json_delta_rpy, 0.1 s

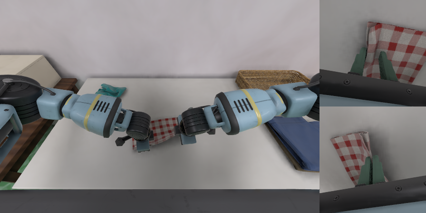R 437 -101 54, 30 3 -95, -95 -10 -30, 3. L 405 72 15, 11 2 -99, 98 16 11, 27. Base. Head 0 50. Camera 191 0 544, 64 0 -77, 0 -100 0

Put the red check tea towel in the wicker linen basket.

{"right": {"grip": 0.00}, "left": {"position": {"x": 1.3, "y": 0.2, "z": 0.0}, "rotation": {"roll": 0.2, "pitch": -0.5, "yaw": 0.2}, "grip": 0.22}}
